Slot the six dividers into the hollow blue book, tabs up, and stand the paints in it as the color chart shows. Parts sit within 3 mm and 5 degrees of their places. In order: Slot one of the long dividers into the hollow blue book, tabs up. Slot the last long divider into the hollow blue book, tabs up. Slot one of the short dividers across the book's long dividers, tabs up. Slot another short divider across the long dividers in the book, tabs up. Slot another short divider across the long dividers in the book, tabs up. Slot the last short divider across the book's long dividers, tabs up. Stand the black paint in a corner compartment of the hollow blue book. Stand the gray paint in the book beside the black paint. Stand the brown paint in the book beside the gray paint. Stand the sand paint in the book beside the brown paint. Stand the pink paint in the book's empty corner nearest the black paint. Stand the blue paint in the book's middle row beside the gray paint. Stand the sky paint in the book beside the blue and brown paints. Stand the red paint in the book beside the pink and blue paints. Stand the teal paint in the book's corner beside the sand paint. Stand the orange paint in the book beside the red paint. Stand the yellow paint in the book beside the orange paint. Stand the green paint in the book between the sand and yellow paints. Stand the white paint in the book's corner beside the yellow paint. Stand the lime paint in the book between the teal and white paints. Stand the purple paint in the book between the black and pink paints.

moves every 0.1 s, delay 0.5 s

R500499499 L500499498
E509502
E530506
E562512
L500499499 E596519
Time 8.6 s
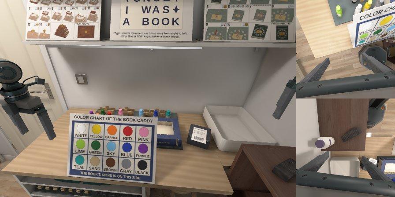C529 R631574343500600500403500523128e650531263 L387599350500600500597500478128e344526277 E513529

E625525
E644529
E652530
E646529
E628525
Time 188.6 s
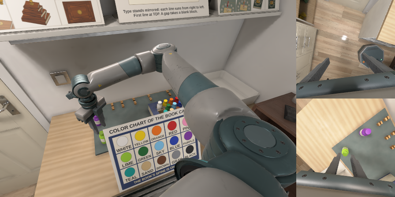C542 R438642348501600500542499591039e517561379 L335593200500600500571500571128e376520125 E455542

R502499501
hold
R503499501
hold
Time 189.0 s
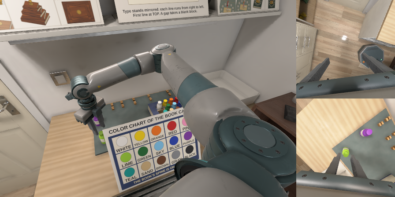C542 R438642348500600500542500591039e516561379 L335593200500600500571500571128e375520125 E455542

hold
R501499500
hold
R501503500
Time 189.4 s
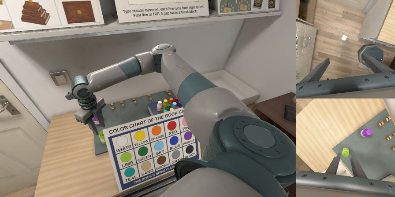C542 R438642348500600500542500591039e516561379 L335593200500600500571500571128e375520125 E455542

R502510500
R502518500
R502523500
R502523500
R502519499
R501512499
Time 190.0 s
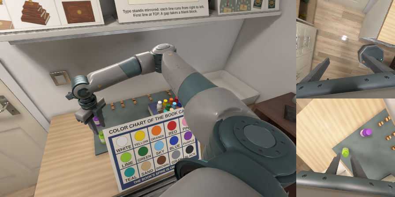C542 R438643348500600500542500591039e516561379 L335593200500600500571500571128e375520125 E455542

hold
hold
hold
R502499501500500500460
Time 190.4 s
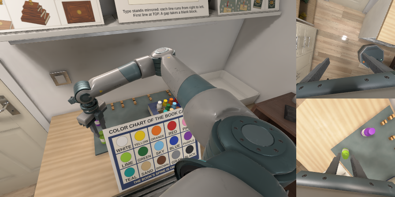C542 R438650348500600500542500591039e516565379 L335593200500600500571500571128e375520125 E455542

hold
hold
R501499500
R502494500
R505485501
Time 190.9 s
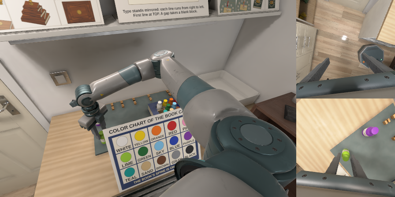C542 R438653348500600500542500591039e516567378 L335593200500600500571500571128e375520125 E455542

R515476507
R531472515e534480508
R546472523
R556475528
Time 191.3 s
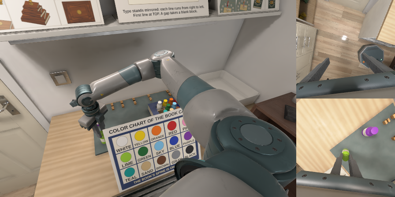C542 R438653348500600500542500591022e516567378 L335593200500600500571500571128e375520125 E455542

R560477529
R560479529
R559479529
R559480529
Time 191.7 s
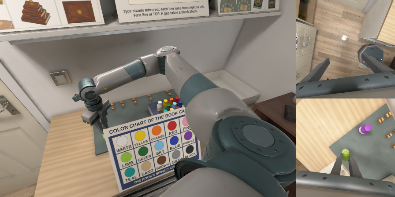C542 R444645351500600500542500591022e521563380 L335593200500600500571500571128e376520125 E455542

R559480529e564489490
R560480530e562490486
R559479529e559492483
R560480529e558494480
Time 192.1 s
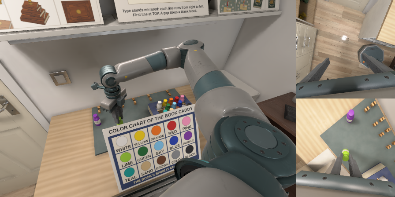C542 R463638361500600500542500591022e543558381 L335593200500600500571500571128e375520124 E455542

R559479529
R559479529
R559481529
R558484529
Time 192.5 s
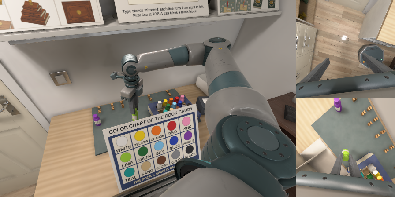C542 R483631371500600500542500591022e566555378 L335593200500600500571500571128e375521125 E455542

R551497525
R536515518
R521530510
R509534504
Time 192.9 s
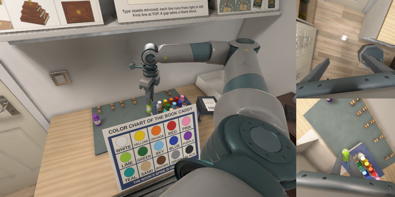C542 R503624382500600500542500591022e586553370 L335593200500600500571500571128e375520125 E455542

R503526501
R501514499
hold
hold
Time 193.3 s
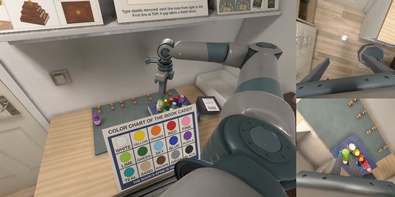C542 R519625390500600500542501591022e599554363 L334593200500600500571500571128e374520125 E455542

hold
hold
hold
R500499499
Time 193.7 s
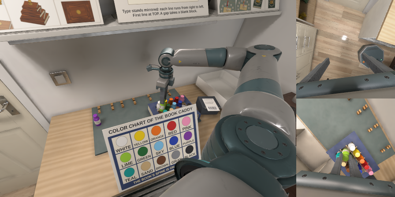C542 R520633390500600500542500591022e600556362 L335593200500600500571500571128e375520125 E455542

hold
R500499498
hold
R500499499
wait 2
R500504499
